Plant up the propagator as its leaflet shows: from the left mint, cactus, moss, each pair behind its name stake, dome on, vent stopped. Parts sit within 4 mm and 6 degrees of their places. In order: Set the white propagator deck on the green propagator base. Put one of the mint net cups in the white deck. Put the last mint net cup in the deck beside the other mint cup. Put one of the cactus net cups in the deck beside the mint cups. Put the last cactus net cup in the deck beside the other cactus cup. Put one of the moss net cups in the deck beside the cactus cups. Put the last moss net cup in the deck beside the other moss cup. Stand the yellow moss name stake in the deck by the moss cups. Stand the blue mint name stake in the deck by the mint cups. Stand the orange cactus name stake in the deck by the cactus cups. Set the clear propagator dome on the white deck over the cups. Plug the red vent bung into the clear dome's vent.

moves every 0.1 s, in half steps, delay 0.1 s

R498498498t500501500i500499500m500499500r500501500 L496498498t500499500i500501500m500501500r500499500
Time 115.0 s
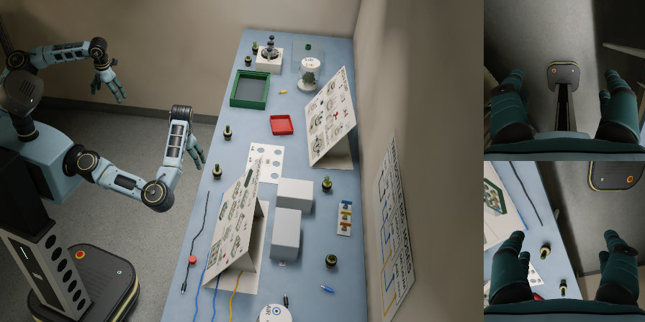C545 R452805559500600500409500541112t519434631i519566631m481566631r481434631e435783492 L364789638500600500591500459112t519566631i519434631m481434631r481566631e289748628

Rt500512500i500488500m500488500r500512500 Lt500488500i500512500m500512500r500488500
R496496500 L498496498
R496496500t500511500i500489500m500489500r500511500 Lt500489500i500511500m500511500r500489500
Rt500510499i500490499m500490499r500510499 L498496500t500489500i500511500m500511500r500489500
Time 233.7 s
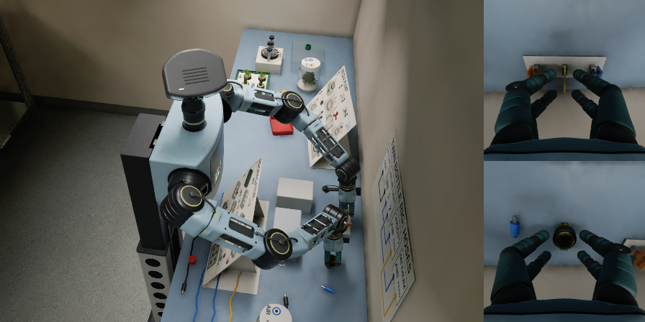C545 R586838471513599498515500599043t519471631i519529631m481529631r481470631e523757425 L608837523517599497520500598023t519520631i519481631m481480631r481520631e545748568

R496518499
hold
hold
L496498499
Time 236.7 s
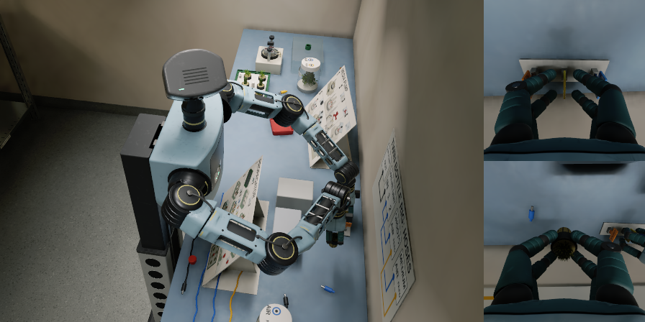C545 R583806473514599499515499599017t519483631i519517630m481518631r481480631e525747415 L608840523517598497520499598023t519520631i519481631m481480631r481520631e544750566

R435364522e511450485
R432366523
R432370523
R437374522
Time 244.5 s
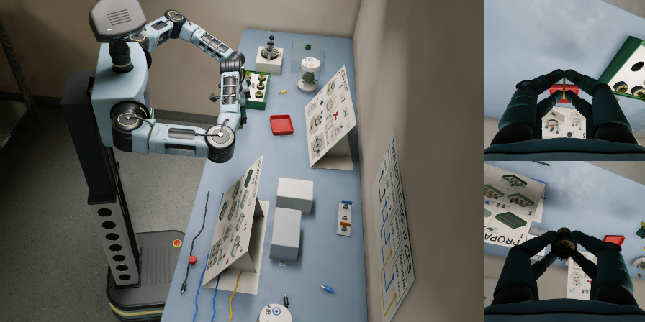C545 R502766579513599502486500599018t518483631i519517630m481518631r481481631e486729499 L507811660517599503487500599000t519507631i519492631m481492631r481507631e431732684

Ri502487495m502482493r502517493 B517559519
Ri502487495m502482493r502517493 B516558519
Ri502487495m502482493r502517494 B515556518
Ri502487495m502482493r502517494 B515553516
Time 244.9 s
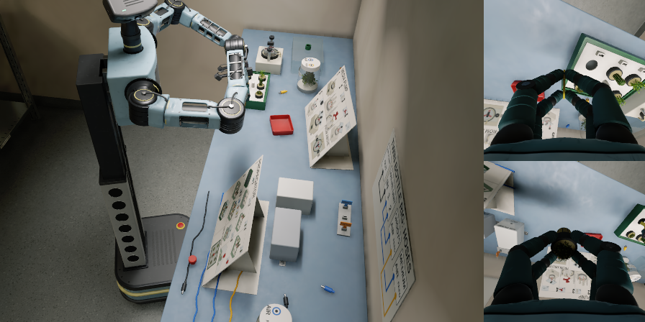C545 R505766612513599503481500598017t518483631i519517631m481518631r481481631e493729531 L505812693517599503482500598000t519507631i519492631m481492631r481507631e428732713

Ri502487495m502482493r502517494 B514548515
Ri502487495m502482493r502517494 B512544514
Ri502487495m502482493r502517493 B510539512
Ri502487495m502482493r502517493 B509533510
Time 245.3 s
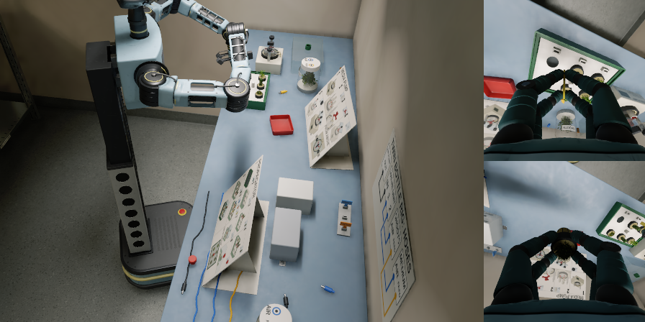C545 R506766639513599503476500597017t518483631i519517631m481518631r481481631e498729558 L502812720517599504477500597000t519507631i519492631m481492631r481507631e424732737

Ri502487495m502482493r502517493 B508526508
Ri502487495m502482493r502517494 B506520506
Ri502487495m502482493r502517494 B504513504
Ri502487495m502482493r502517494 B502506502
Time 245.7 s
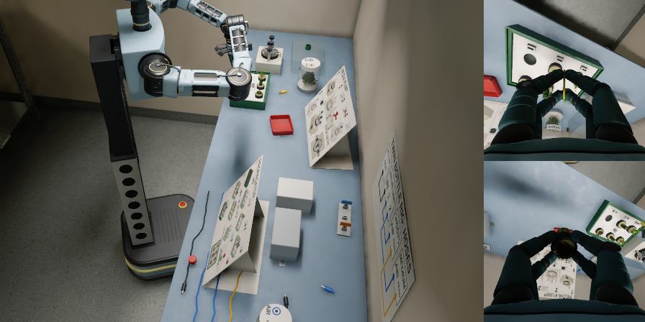C545 R505766652513599504474500597017t518483631i519517631m481518631r481481631e500729573 L500811733517599504475500597000t519507631i519492631m481492631r481507631e421732750

Ri502487495m502482493r502517494 B504505502
Ri502487495m502482493r502517494 B511510505
Ri502487495m502482493r502517493 B522519509
Ri502487495m502482493r502517493 B531528513
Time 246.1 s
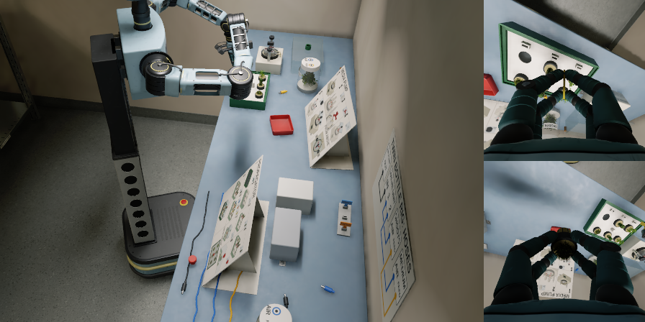C545 R507766656513599505473499596017t518483631i519517631m481518631r481481631e502729579 L500810737517598505474499597000t519507631i519492631m481492631r481507631e422732754

Ri502487495m502482493r502517494 B538535516
Ri502487495m502482493r502517494 B543540518
Ri502487495m502482493r502517494 B544541518
Ri502487495m502482493r502517494 B543540518
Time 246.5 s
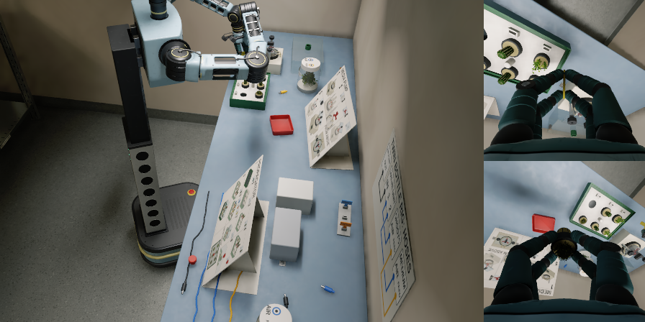C545 R519767683513599505468500595017t518483631i519517631m481518631r481481631e515729602 L508812764516599505469500595000t519507631i519492631m481492631r481507631e427732773

Ri502487495m502482493r502517494 B539536517
Ri502487495m502482493r502517494 B533530514
Ri502487495m502482493r502517494 B525523510
Ri502487495m502482493r502517494 B516514506
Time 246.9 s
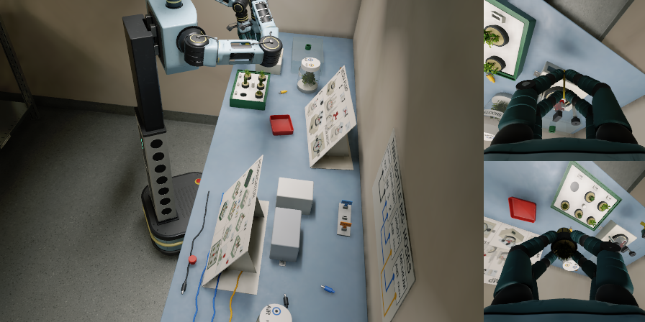C545 R527766708513599505464500593017t518483631i519517631m481518631r481481631e529729627 L513812788516599506464500593000t519507631i519492631m481492631r481507631e432732794

Ri502487495m502482493r502517494
Ri502487495m502482493r502517494
Ri502487495m502482493r502517494
Ri502487495m502482493r502517494
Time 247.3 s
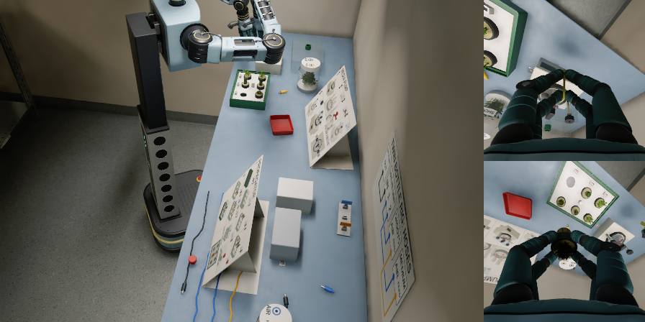C545 R528766710513599505463500593017t518483631i519517631m481518631r481481631e532729633 L513811790516599507464500593000t519507631i519492631m481492631r481507631e433732799

Ri502487495m502482493r502517494
Ri502487495m502482493r502517494
Ri502487495m502482493r502517494
Ri502487495m502482493r502517494
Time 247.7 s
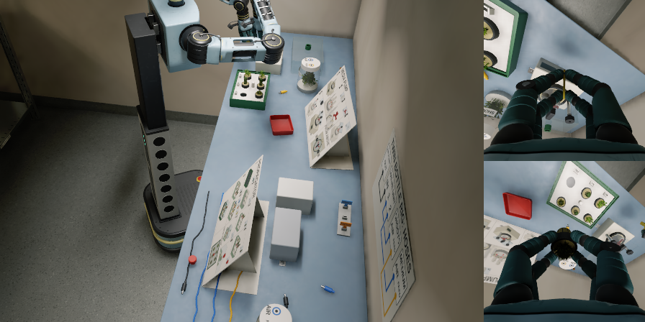C545 R529766711512599505463500593017t518483631i519517631m481518631r481481631e532729634 L514812791516599506464500593000t519507631i519492631m481492631r481507631e433732799

Ri502487495m502482493r502517494
Ri502487495m502482493r502517494
Ri502487495m502482493r502517494
Ri502487495m502482493r502517494
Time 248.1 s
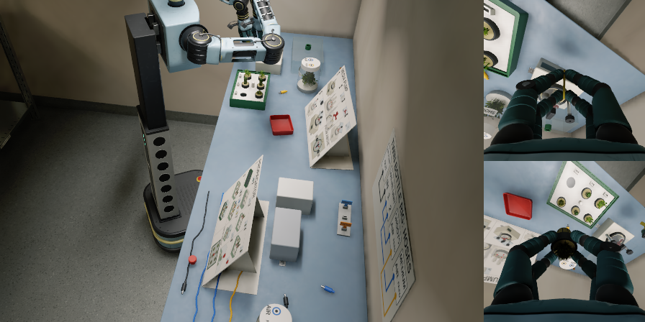C545 R528766710513599505463500593017t518483631i519516631m481518631r481481631e532729633 L513811790516598507464500593000t519507631i519492631m481492631r481507631e433732799

Ri502487495m502482493r502517494
Ri502487495m502482493r502517494
R493510496500504500500i502487495m502482493r502517494
R485528495500510500500i502487495m502482493r502517494
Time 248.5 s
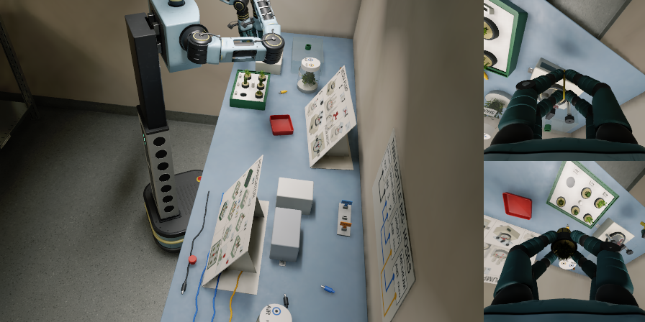C545 R529766711513599505463500593017t518483631i519517631m481518631r481481631e532729634 L513811791516599506464500593000t519507631i519492631m481492631r481507631e433732799

R472558496500520500500i502487495m502482493r502517494
R459588497500530500500i502487495m502482493r502517494
R449612498501538501500t499508497i502487494m502482492r502517493
R441626498501542501500i502487494m502482492r502517493
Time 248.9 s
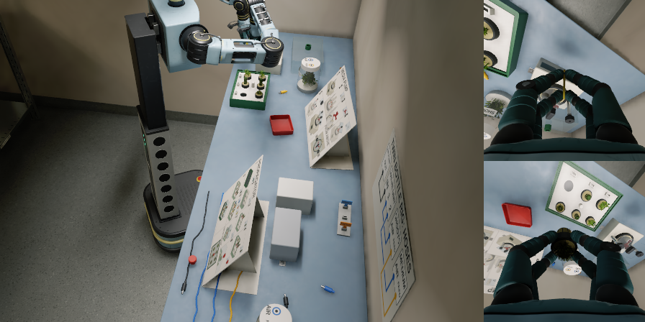C545 R524776711513599503474500597017t518483631i519516631m481518631r481481631e531732634 L513811791516599506464500593000t519507631i519492631m481492631r481507631e433732799

R439632496501544501500i502487495m502482493r502517494
R436632496501544501500i502487495m502482493r502517493
R442632497501542501500i502487495m502482493r502517493
R451628497500536500500i502487495m502482493r502517493e473560515
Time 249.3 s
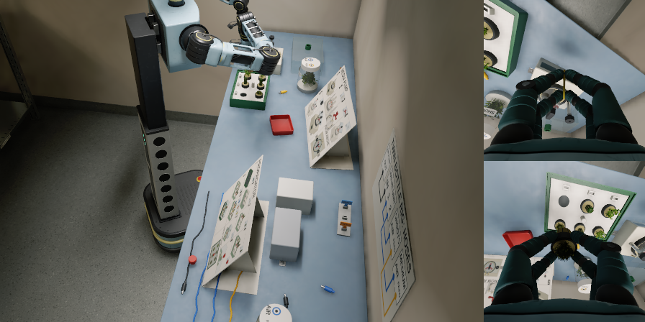C545 R515798711513599500499500600017t518483631i519516630m481518631r481481631e528744636 L513811791516599506464500593000t519507631i519492631m481492631r481507631e433732799

R463620496501526499500i502487495m502482493r502517493
R475610496501518499500i502487495m502482493r502517493
R485596495i502487495m502482493r502517493
R490580495i502487495m502482493r502517493
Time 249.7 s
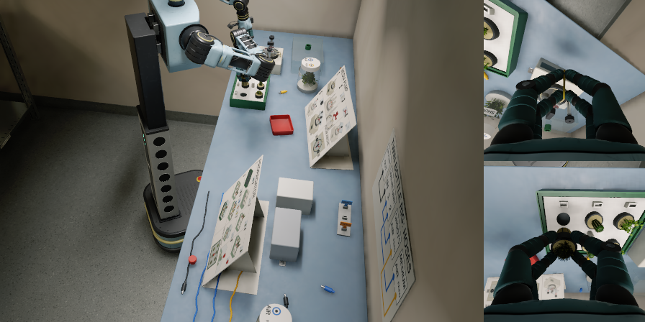C545 R509817711513599498514500599017t518483631i519516630m481518631r481481631e524753638 L513811791516599506464500593000t519507631i519492631m481492631r481507631e433732799

R496558496i502487495m502482493r502517493
R497532497i502487495m502482493r502517493
Ri502487495m502482493r502517493
Ri502487495m502482493r502517493
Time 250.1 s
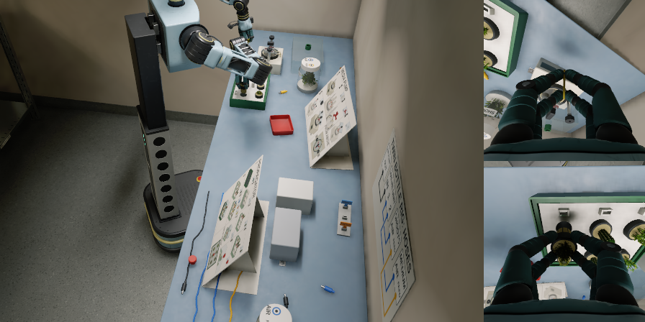C545 R509826711513599498515500599017t518483630i519516630m481518631r481481630e521758639 L513811791516599506464500593000t519507631i519492631m481492631r481507631e433732799

Ri502487495m502482493r502517493
Ri502487495m502482493r502517493
Ri502487495m502482493r502517493
R499508496501502501500i502487495m502482493r502517493
R497522497i502487495m502482493r502517493
R497536497503502503500i502487495m502482493r502517493
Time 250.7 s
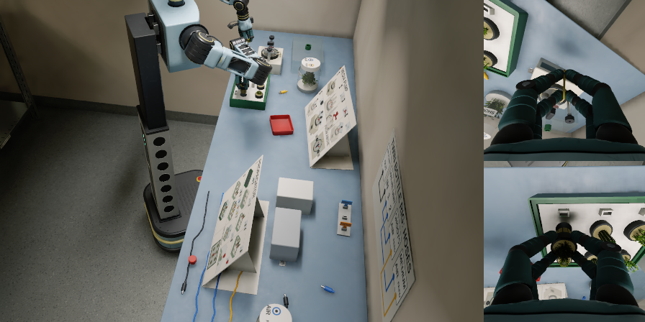C545 R509827710513599499515499599017t518483630i519516630m481518631r481481630e521758638 L513811791516599506464500593000t519507631i519492631m481492631r481507631e433732799

R499544499i502487495m502482493r502517493
R500544497i502487495m502482493r502517493
R499544496500500500500i502487495m502482493r502517493
R497534497i502487495m502482493r502517494
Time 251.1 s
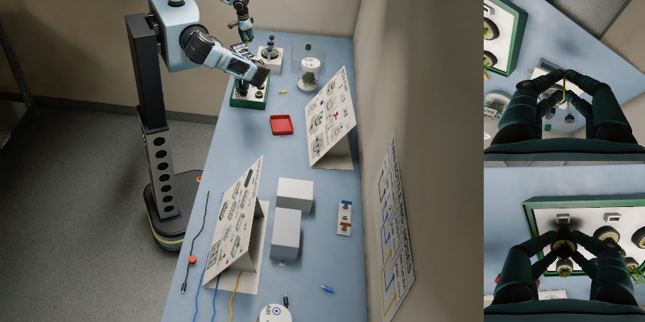C545 R508834711512599499516499599017t518483630i519516630m481518631r481481630e519761638 L513811791516599506464500593000t519507631i519492631m481492631r481507631e433732799

Ri502487495m502482493r502517494
Ri502487495m502482493r501517493
Ri502487495m501482493r501517493
Ri501488495m501482493r501517493
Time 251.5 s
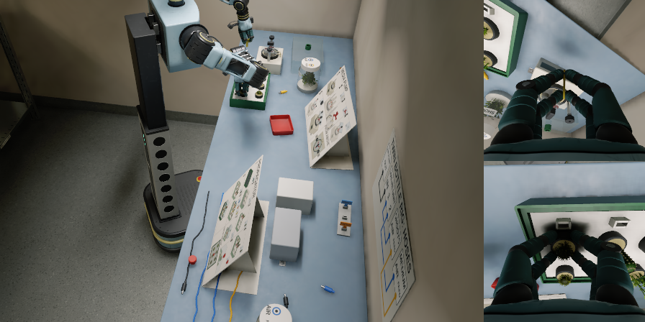C545 R508838711512599499516499599017t518483630i519516630m481518631r481481630e518762639 L513811791516599506464500593000t519507631i519492631m481492631r481507631e433732799

Ri501487495m501482493r501517493
Ri501488495m501483493r501516494
R500500497t500504499i501494498m501492498r501508498 L499488496
R500502497t500499500i500501500m500501500r500499500 L499472496
Rt500497500i500502500m500502500r500498500 L497450494
R499500496t500495500i500504500m500504500r500496500 L497430494
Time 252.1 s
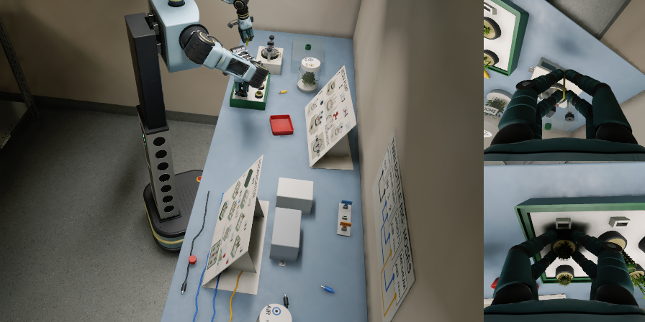C545 R508838711512599499516499599020t519482630i519518631m481520631r481479631e518762639 L513809790516599506464500593000t519507631i519492631m481492631r481507631e433731799

Rt500493500i500507500m500506499r500494500 L497428494
Rt500492501i500508500m500506499r500493500 L499434493
R499484499t500493501i500505500m500504500r500497500 L499454493
R499462499t500494501m500501500r500500501
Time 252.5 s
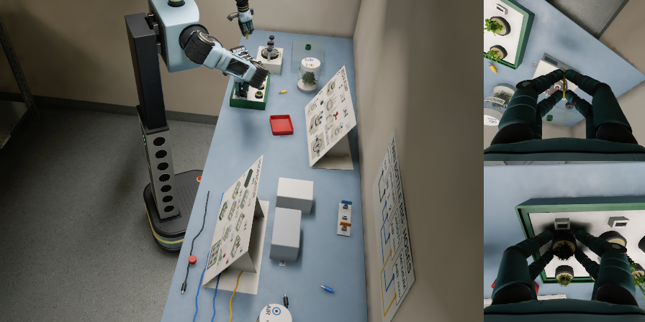C545 R508838710512599499516499599033t519476630i519524631m481525631r481473631e518762639 L513798790516598507464500593000t519507631i519492631m481492631r481507631e431729800

R500436497t500499500r500502500e520472498 L497488497
R500414494t500501500 L497494497499500499500
R504414480t500503500
R508430462t500502500
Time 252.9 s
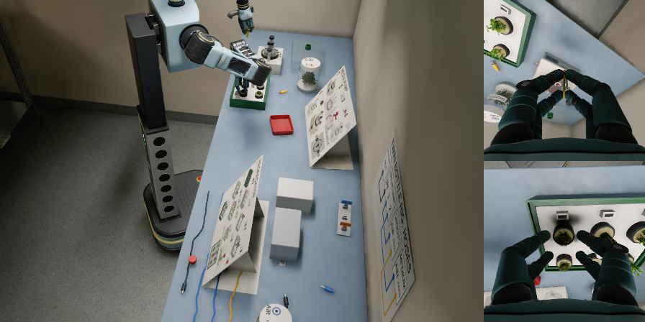C545 R509828710512599500516499599036t519473631i519525631m481526631r481474631e521759638 L513796790516598506464500593000t519507631i519492631m481492631r481507631e430728800

R517456430
R526478399
R534490375499500501500
R538498361
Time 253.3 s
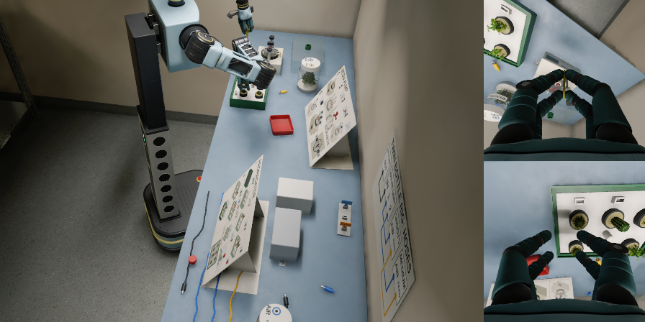C545 R512820699512599500516498599035t519474631i519526631m481526631r481474631e525755628 L513796790517598506464501593000t519507631i519492631m481492631r481507631e430728800

R538500356e501466360
R538502356499500501500
R538500356
R538500356
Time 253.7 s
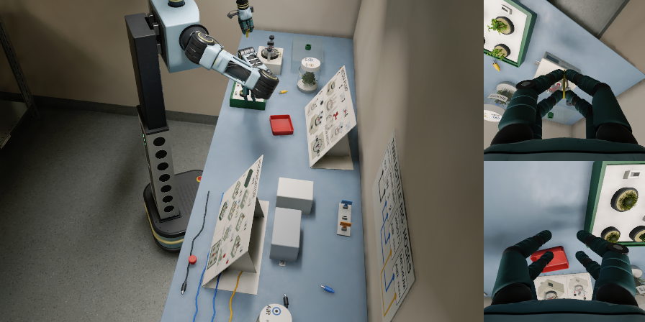C545 R519820674511599500515498599035t519474631i519526631m481526631r481474631e524749600 L513796790517598506464501593000t519507631i519492631m481492631r481507631e430728800

R538500356499502501500
R538500356
R538500356499500501500
R536500357499500501500 L499500499
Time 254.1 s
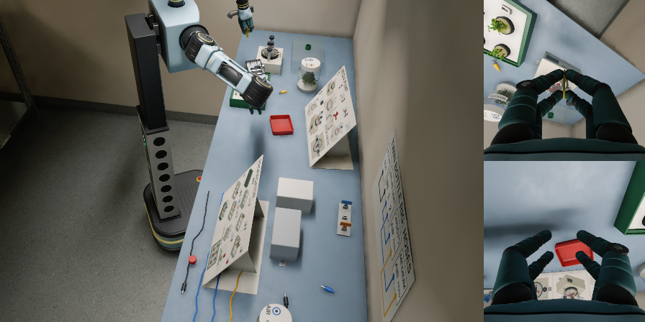C545 R524820654511599500516498599035t519474631i519526631m481526631r481474631e518743584 L513796790517598506464501593000t519507631i519492631m481492631r481507631e430728800

R536500357
R536500357499500501500
R538500356
R539500357
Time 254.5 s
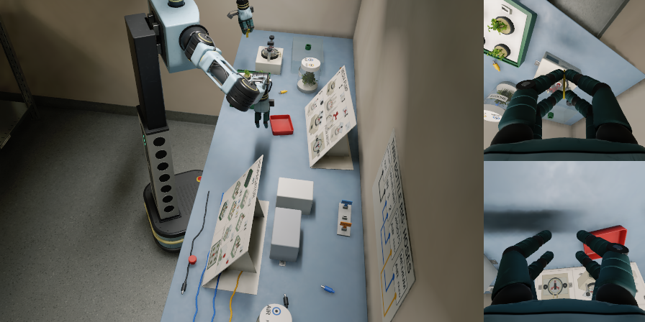C545 R531821631510600500516499599035t519474631i519526631m481526631r481474631e504734567 L513796789517598506464500593000t519507631i519492631m481492631r481507631e430728800

R539500357499500501500
R539500357
R538500358
R536500363
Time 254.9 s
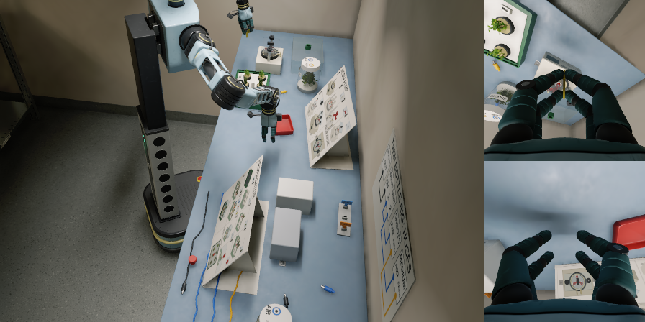C545 R537821608508600500516499599035t519474631i519526631m481526631r481475631e492726559 L513796789517598506464500593000t519507631i519492631m481492631r481507631e430728800

R533498379
R525498403
R516498435
hold
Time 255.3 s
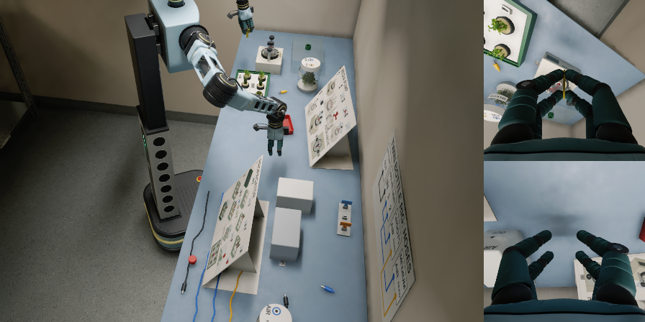C545 R542821589508600500516499599035t519474631i519526631m481526631r481474631e485721557 L513796789517598506464500593000t519507631i519492631m481492631r481507631e430728800

R502498485
R499498496
hold
hold
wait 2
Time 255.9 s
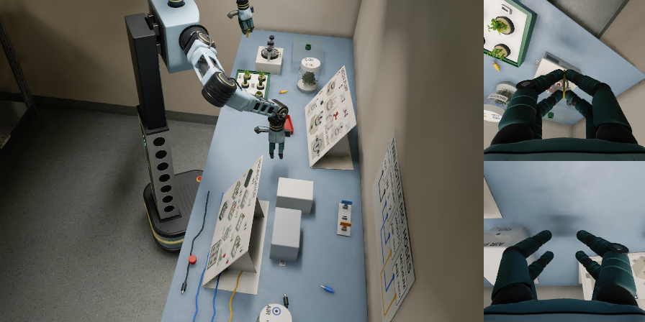C545 R543821586509600499516499599035t519474631i519526631m481526631r481474631e484721556 L513796789517598506464500593000t519507631i519492631m481492631r481507631e430728800

R497500503
L497500503
R497500503
hold
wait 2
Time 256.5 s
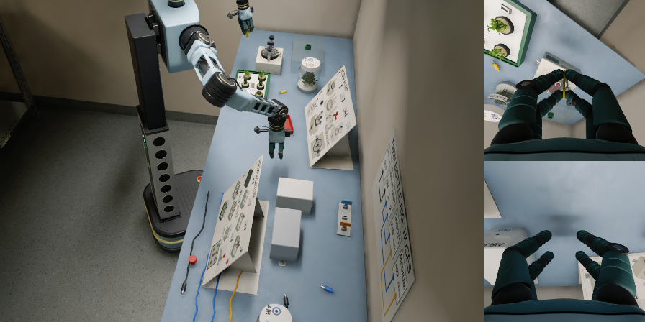C545 R543821587509600499516499599035t519474631i519526631m481526631r481474631e485721556 L513796790517598506464500593000t519507631i519492631m481492631r481507631e430728800

Lt500497499i500508496m500505498 B503497500
B512490500
B523480500
B533471500
